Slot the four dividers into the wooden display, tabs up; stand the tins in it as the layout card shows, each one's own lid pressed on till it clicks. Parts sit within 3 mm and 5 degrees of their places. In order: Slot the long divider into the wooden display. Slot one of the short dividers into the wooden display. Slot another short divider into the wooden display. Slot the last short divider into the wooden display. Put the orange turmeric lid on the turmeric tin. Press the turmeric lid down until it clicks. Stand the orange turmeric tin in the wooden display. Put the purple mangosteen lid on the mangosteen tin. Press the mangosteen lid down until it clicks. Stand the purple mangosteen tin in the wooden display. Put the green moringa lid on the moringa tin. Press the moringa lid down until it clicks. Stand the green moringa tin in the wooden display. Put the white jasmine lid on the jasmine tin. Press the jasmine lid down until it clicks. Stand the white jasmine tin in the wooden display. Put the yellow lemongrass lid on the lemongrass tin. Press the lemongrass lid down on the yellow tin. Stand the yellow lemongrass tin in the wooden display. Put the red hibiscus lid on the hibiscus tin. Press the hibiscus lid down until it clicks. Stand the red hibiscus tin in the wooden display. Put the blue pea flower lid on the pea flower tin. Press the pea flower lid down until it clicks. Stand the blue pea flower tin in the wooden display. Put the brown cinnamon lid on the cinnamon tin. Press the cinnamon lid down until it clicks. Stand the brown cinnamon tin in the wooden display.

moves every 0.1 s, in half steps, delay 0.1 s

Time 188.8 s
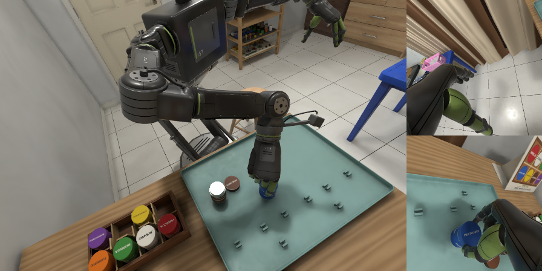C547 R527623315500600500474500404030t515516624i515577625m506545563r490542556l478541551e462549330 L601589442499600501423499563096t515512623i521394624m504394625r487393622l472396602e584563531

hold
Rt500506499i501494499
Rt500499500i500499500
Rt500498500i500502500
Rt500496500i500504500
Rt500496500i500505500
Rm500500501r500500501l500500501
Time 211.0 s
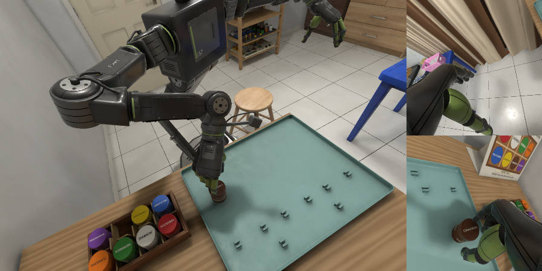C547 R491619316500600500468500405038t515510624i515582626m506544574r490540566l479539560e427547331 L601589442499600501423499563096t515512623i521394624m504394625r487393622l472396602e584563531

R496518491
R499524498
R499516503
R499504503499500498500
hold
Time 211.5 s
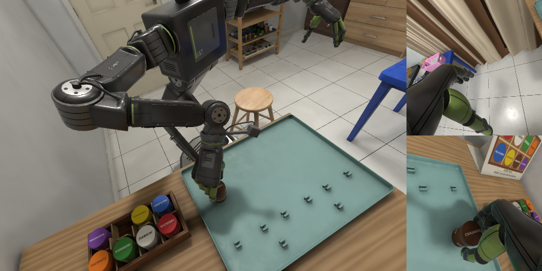C547 R491624314500600500468500405038t515510624i515583626m506544574r490540566l479539560e427549331 L601589442499600501423499563096t515512623i521394624m504394625r487393622l472396602e584563531

hold
Rt500505500i500496499
hold
Rt500505500i500495500
Rt500504500i500495500
Rt500499500i500500501
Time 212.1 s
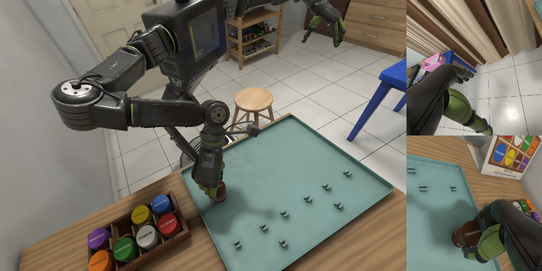C547 R491624314500600500468500405032t515515624i515578625m506544574r490540566l479539560e427549331 L601589442499600501423499563096t515512623i521394624m504394625r487393622l472396602e584563531

Rt501507499i501493499r500500499l500500499
Rt501515498i502485498m500500497r500500497l500500497
Rt502522496i503479495l501500497
R498486501i502480496m500500497r500500497
R498466501t501523496i502478495m500500497r500500497l501501497
R498440501m500500497
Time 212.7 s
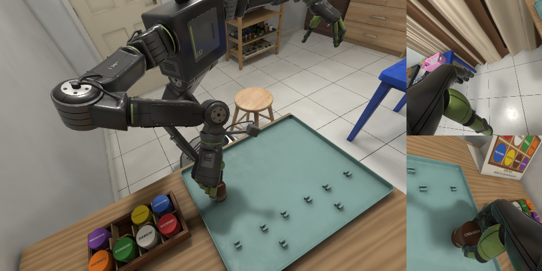C547 R491622314500600500468500405029t515516624i515576625m506544570r490540562l479539556e426548331 L601589442499600501423499563096t515512623i521394624m504394625r487393622l472396602e584563531

R498420501m500500497r500500497l500500498
R482418495m500500497r500501497l500500498
R450436484500498500500
R422460476m500500497r500501498l500501498
R403484469500498500500
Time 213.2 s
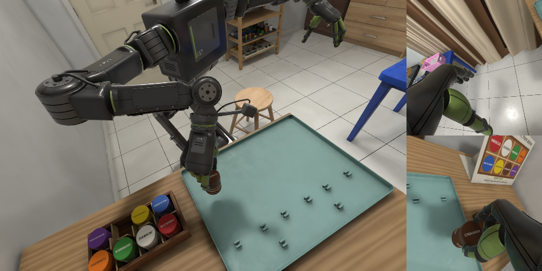C547 R484604312501600500469500405029t515516624i515576625m506544566r490541558l479540553e412549336 L601589442499600501423499563096t515512623i521394624m504394625r487393622l472396602e584563531

R398498467498496501500
R397502466498496501500m500501498r499501499l500501499
R398502467e420564570
R398502467500498500500e431566573
R400502468500496500500r500502499
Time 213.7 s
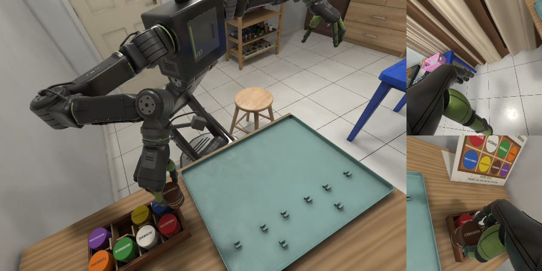C547 R459604304500600500471500404029t515516624i515576625m506545563r490542557l478541551e392562349 L601589442499600501423499563096t515512623i521394624m504394625r487393622l472396602e584563531

R398502467
R398504467498498501500
R398502467498498501500e469538560
R408500471498498501500e480530545
R429500477498498501500e485518534
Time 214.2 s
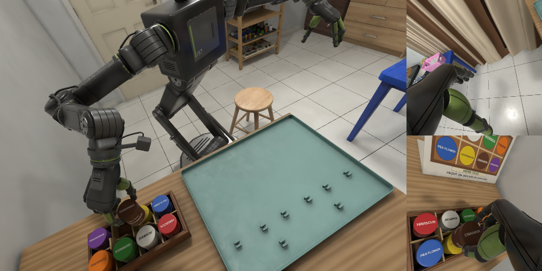C547 R429606294501600501473501404029t515516624i515576625m506545562r490543556l478541551e379575369 L601589442499600501423499563096t515512623i521394624m504394625r487393622l472396602e584563531

R457500485e492506520
R482498495
hold
hold
R503498501
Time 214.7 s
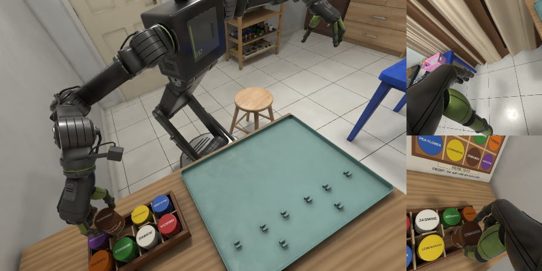C547 R421606291501600500474500403029t515516624i515576625m506545562r490543556l478541551e378576372 L601589442500600501423499563096t515512623i521394624m504394625r487393622l472396602e584563531

hold
R503498501
R504498500
hold
R503498501
hold
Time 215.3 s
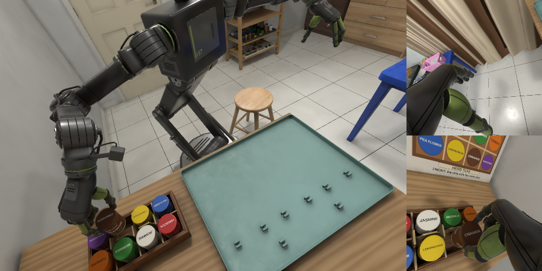C547 R421606291500600500474500403029t515516624i515576625m506545562r490543556l478541551e378576371 L601589442500600501423499563096t515512623i521394624m504394625r487393622l472396602e584563531

hold
R501520502
R501542502t502518497i502483497
R501556502t501515498i501486498e498510510
R501558502t501513498i501488498e500514509
R499546503t501511499i501489499e499510507
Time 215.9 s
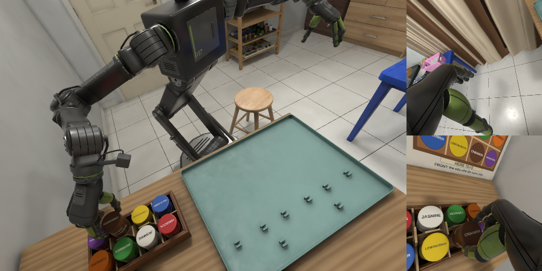C547 R421614291500600500474500403030t515516624i515577625m506545562r490543556l478541551e378577373 L601589442500600501423499563096t515512623i521394624m504394625r487393622l472396602e584563531

R501532502t501510499i501490499e498504505
R501524502e501502502
R500520500t500509499i501491499e501502502
R500510500
Rt500508499m500500501
